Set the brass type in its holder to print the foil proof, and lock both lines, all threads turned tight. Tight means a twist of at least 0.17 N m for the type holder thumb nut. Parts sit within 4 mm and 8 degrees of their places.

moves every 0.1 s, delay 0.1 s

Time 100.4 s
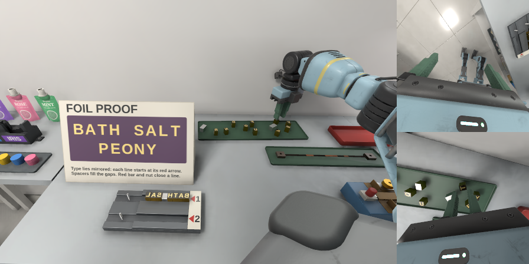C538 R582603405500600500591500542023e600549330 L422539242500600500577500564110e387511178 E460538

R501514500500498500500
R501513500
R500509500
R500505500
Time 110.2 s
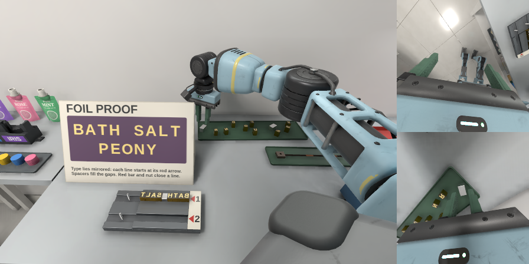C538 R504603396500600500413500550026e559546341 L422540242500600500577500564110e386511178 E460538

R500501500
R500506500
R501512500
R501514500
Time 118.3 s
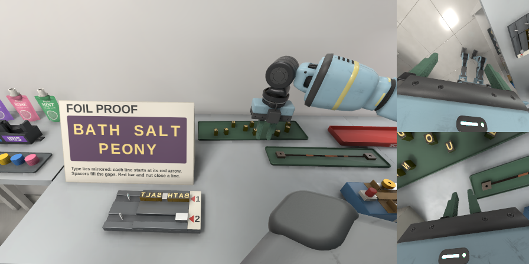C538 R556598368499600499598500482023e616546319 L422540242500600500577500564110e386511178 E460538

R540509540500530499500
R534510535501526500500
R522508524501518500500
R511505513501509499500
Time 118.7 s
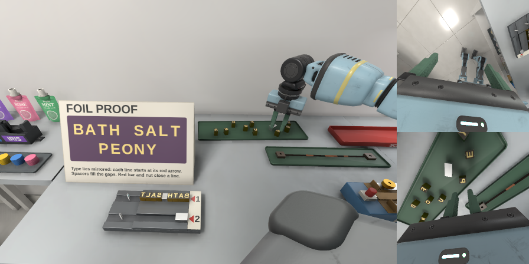C538 R575602387499600499579500438023e614547320 L422540242500600500577500564110e386511178 E460538

R503503505501503499500
R500501501
hold
hold
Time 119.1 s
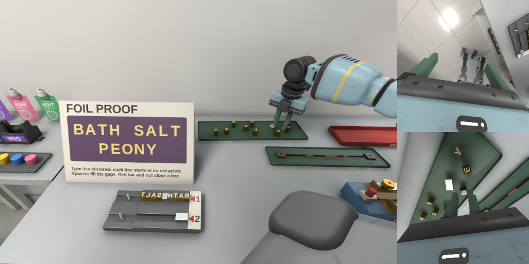C538 R576603389500600500575500434023e614547321 L422540242500600500577500564110e386511178 E460538

R500506500
R501511500500499500500
R501514500
R500512500
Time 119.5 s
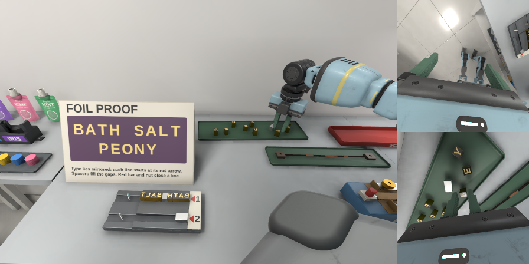C538 R577607389500600500576500435023e614548321 L422540242500600500577500564110e386511178 E460538

R500509500
R500505500
hold
hold
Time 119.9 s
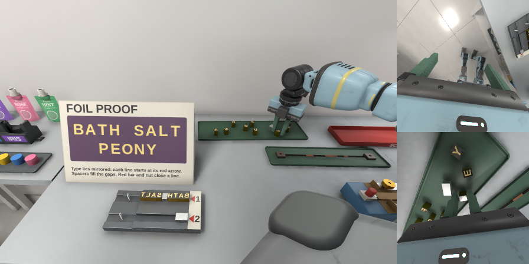C538 R577610389500600500576500435023e613548321 L422540242500600500577500564110e386511178 E460538

R500500500500500500477
hold
hold
hold
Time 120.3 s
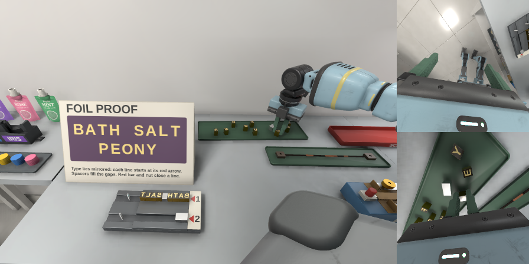C538 R577610389500600500576500435016e613548321 L422540242500600500577500564110e386511178 E460538

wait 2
R500497500
R500492500
R499485500
R498481498500499500500
R492480492500494500500
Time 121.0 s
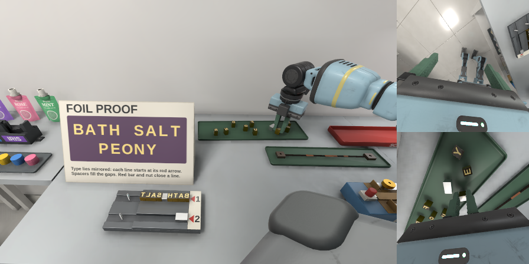C538 R577607389500600500576500435016e614547320 L422540242500600500577500564110e386511178 E460538

R483480485499488500500
R471484474499480500500
R461489465500473500500
R456495460500470500500
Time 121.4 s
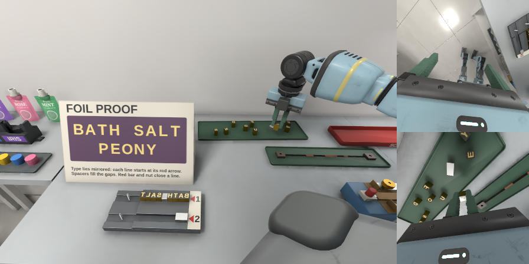C538 R569598382500600500586500450016e615546319 L422540242500600500577500564110e386511178 E460538

R454499458499469501500
R454500458499468501500
R454500459500468500500
R454501458500468500500
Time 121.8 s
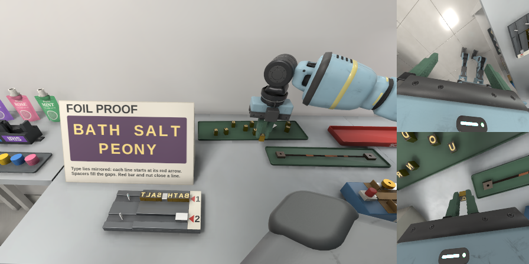C538 R548597362500600500600500500016e613547321 L422540242500600500577500564110e386511178 E460538

R453500458499468500500e480499516 Le500500500
R454500459499468500500e476498518
R454499459500468500500e470499520
R454500458500468500500e464501521
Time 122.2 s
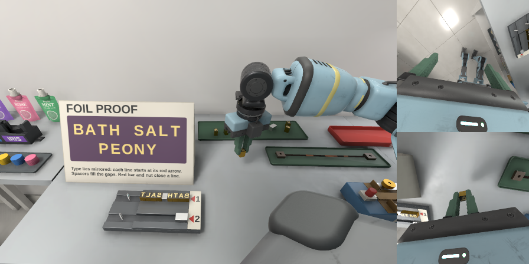C538 R528597344500600500588500547016e602547329 L422540242500600500577500564110e386511178 E460538

R454500458500468501500e460501520
R455501458499469500500e454502520
R454501459499469500500e447501518
R454502459500468500500e443502515
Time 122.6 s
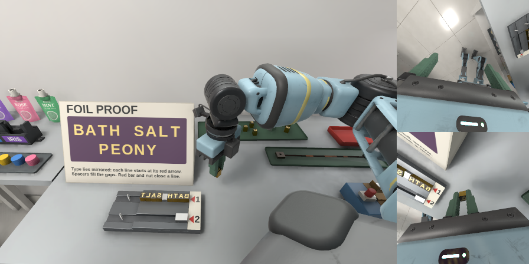C538 R508597325501600500556500583016e581547338 L422539242500600500577500564110e386511178 E460538

R455503459500469501500e441502510
R459506462500471500500e446504507
R464506467500475501500e451503502
R475505478500483501500
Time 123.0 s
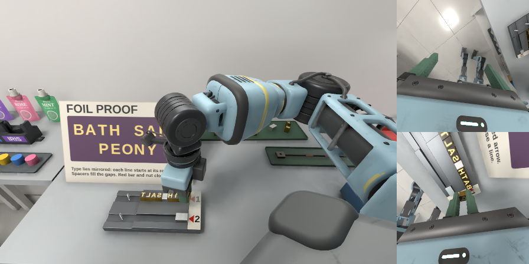C538 R489599308500600500514500599016e557548341 L422540242500600500577500564110e386511178 E460538

R487503489500491500500
R496501496
R499500499500499500500
hold
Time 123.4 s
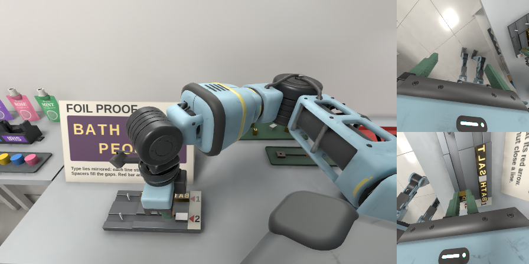C538 R484600304500600500501500600016e552549341 L422539242500600500577500564110e386511178 E460538

hold
R501505500
R502509501
R502511501
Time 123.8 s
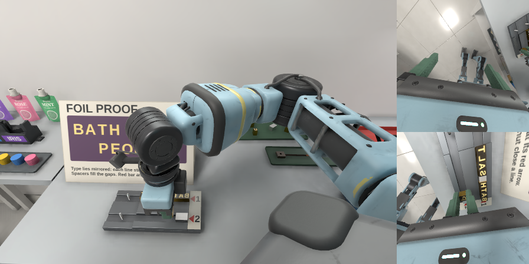C538 R484601304500600500501500600016e552550341 L422539242500600500577500564110e386511178 E460538

R501510500
R501508500
R501505501
R501505501
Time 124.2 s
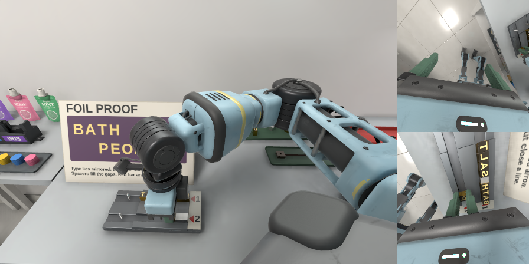C538 R485605304500600500501500600016e553552341 L422539242500600500577500564110e386511178 E460538

R502507501
hold
hold
hold
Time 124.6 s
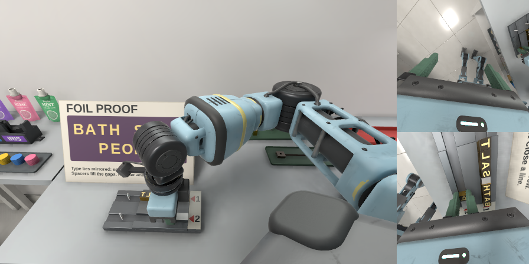C538 R485607304500600500501500600016e553553341 L422539242500600500577500564110e387511178 E460538

R501500501500500500510
hold
hold
R500500500
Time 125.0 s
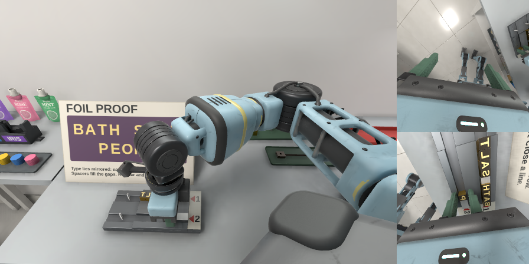C538 R485607304500600500501500600026e554553341 L422539242500600500577500564110e386511178 E460538

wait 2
R500495500
R500489500
R503483503500502500500
R509480508500506500500
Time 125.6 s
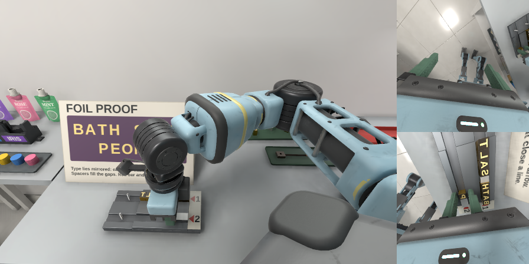C538 R486604304500600500501500600026e554551341 L422539242500600500577500564110e386511178 E460538

R522482519500513500500
R534487530500521500500e549490499
R543494538499526500500e560493494
R546498541499528500500e560498488
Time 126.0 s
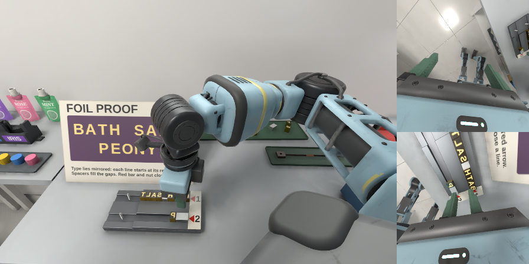C538 R497597314499600500525500597026e573547340 L422539242500600500577500564110e387511178 E460538

R547500542500529500500e559501484
R547501542501529499500e555499481
R548501541500529499500
R548499542500529500500
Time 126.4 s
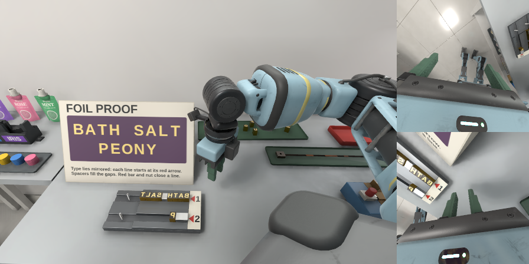C538 R517598333500600500564500577026e597548332 L422540242500600500577500564110e386511178 E460538

R548501542500529500500
R547500542500528500500
R547500542500528499500
R547500542500529499500
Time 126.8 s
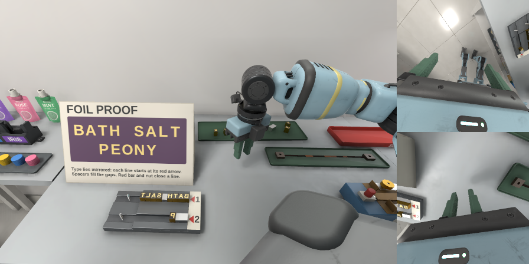C538 R535598349499600500588501547026e609547324 L422540242500600500577500564110e386512178 E460538

R547500542500529500500
R547500542501529500500
R548501542501529499500
R547502542500529499500
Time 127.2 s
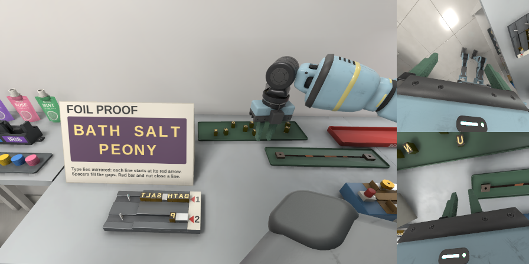C538 R556598367499600499600501505026e616546318 L422540242500600500577500564110e386512178 E460538

R547505542500529500500
R547509541501528500500
R543510538501526499500
R537511533500523499500
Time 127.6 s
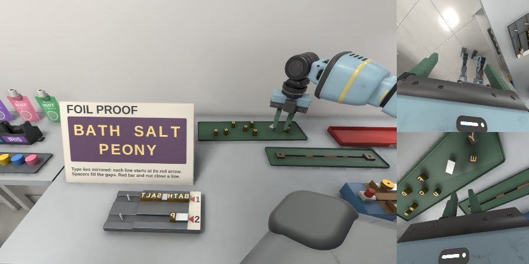C538 R576600385499600499592501462026e616547318 L422540242500600500577500564110e386512178 E460538

R524509523501516500500
R512506513501508500500
R504503505
hold
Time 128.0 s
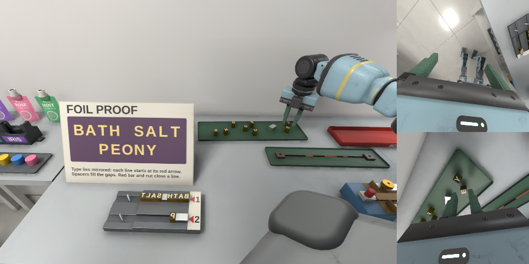C538 R588604396499600500580500439026e612548322 L422540242500600500577500564110e386512178 E460538

hold
hold
R500506500
R501512500500501500500
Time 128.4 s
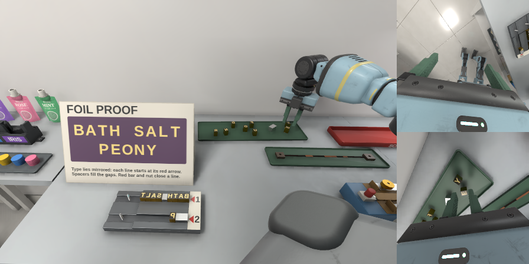C538 R588604396499600500580500440026e612548322 L422540242500600500577500564110e386512178 E460538

R501514500
R500512500
R499509500
R500505500
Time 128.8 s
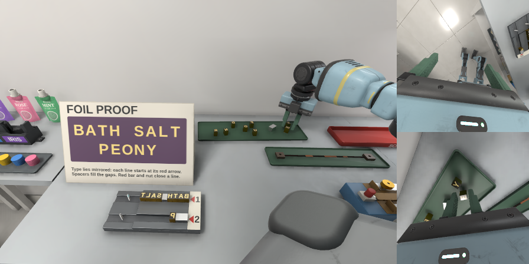C538 R589610396499600500579500439026e612549322 L422540242500600500577500564110e386512178 E460538

R500502500
hold
R500500500500500500474
hold
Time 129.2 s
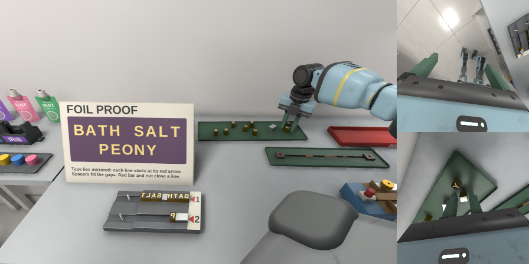C538 R588611396499600500579500439026e612549322 L422540242500600500577500564110e386512178 E460538

hold
hold
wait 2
R500496500
R500492500
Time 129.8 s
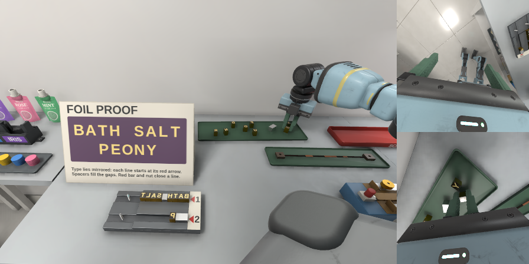C538 R589610396499600500579500439016e612549322 L422540242500600500577500564110e386512178 E460538

R500486500
R498481498500499500500
R491479493500495500500
R482480485500489500500
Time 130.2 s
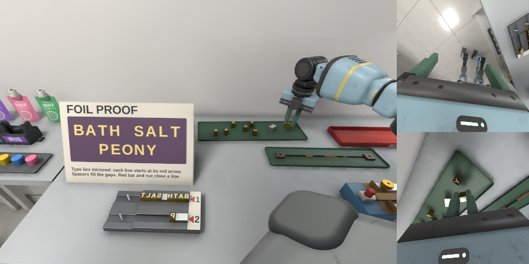C538 R588604395499600500580500440016e612549322 L422540242500600500577500564110e386512178 E460538

R469484474500482500500
R459489466500476500500
R454495461500473500500
R451499460499472500500
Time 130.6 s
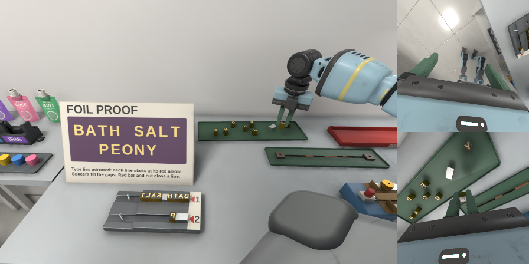C538 R571598381500600501596500471016e617547318 L422540242500600500577500564110e386512178 E460538

R451501460499472500500
R450501459499472500500
R451500459499472500500
R451500459499472501500
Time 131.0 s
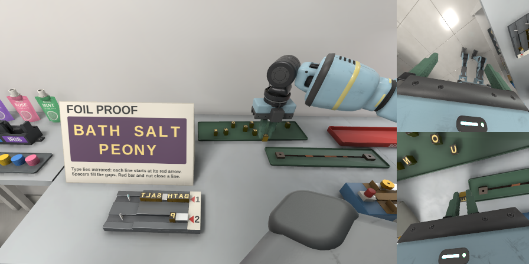C538 R550598363500600500599499513016e614547320 L422540242500600500577500564110e386512178 E460538

R451500459499472501500e482503516
R450501459500472500500e475503519
R450500460500471500500
R452500460499472500500
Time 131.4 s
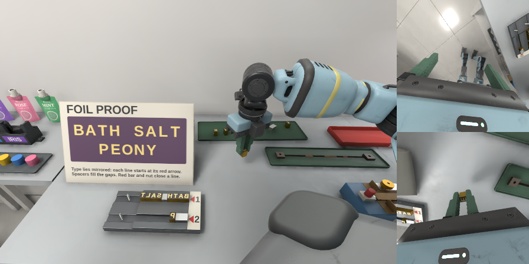C538 R531598348500600501587500549016e607549325 L422540242500600500577500564110e386512178 E460538

R452500459499472500500
R452500459500472500500
R451500460500472500500e451505520
R451501460500472501500e444504516
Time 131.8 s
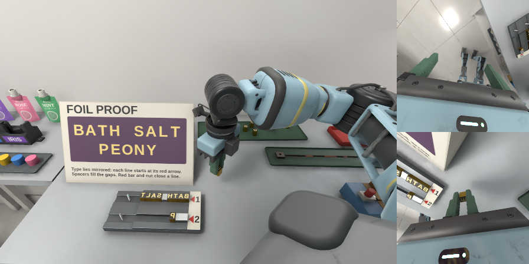C538 R508598328500600500555500584016e584553337 L422540242500600500577500564110e386511178 E460538

R452502459500472501500e442505512
R453504460499473500500e440506508
R456506464500475500500e442506503
R461506468500478500500e449505499
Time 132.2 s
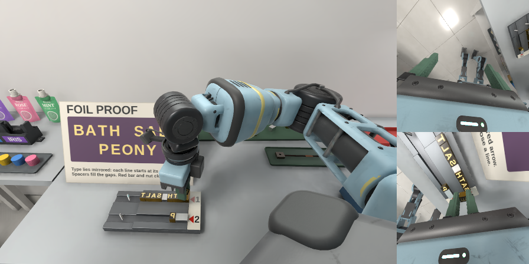C538 R490599312500600500521500598016e564554341 L422540242500600500577500564110e386511178 E460538

R474504478500485501500
R487503489500492501500
R496501496
R499500499500499500500
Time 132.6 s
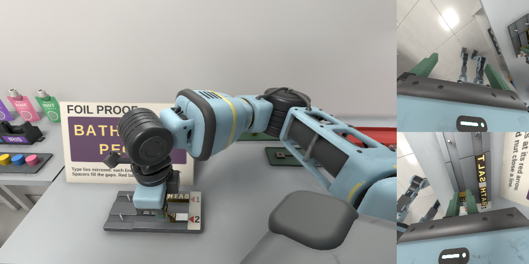C538 R480601304500600500501500600016e548556340 L422540242500600500577500564110e386512178 E460538

R500500500
hold
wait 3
R501500500
hold
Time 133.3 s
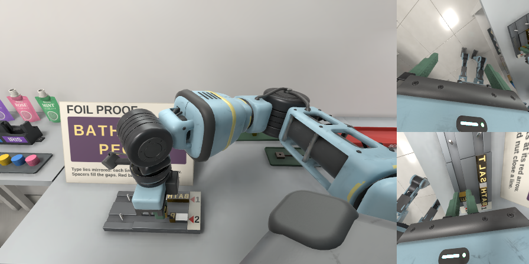C538 R480601304500600500501500600016e548556340 L422540242500600500577500564110e386512178 E460538

hold
hold
R501504500
R502509500
R502510500
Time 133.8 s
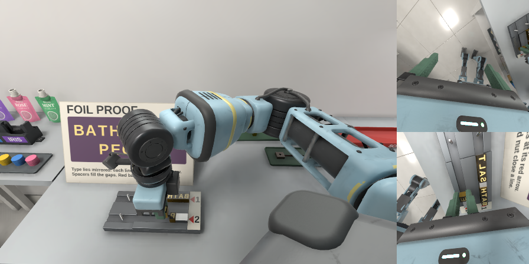C538 R480602304500600500501500600016e548557340 L422540242500600500577500564110e386512178 E460538

R501509500
R500507501
R501506501500501500500
R502506500
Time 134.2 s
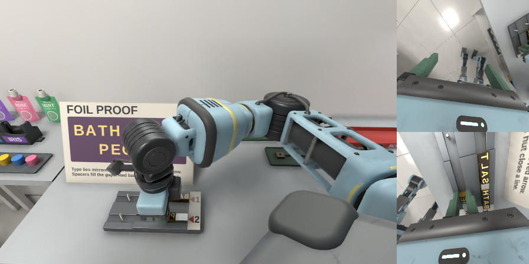C538 R481606304500600500501500600016e549559340 L422540242500600500577500564110e386512178 E460538

R502507501
hold
hold
hold
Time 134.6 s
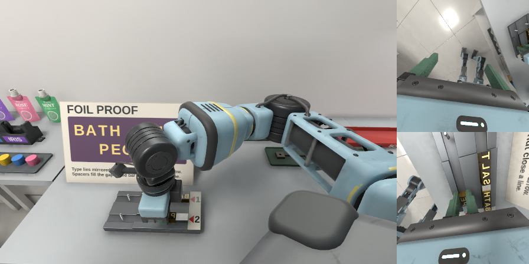C538 R481608304499600500502500600016e550560340 L422540242500600500577500564110e386512178 E460538

R502501500500500499510
hold
hold
hold
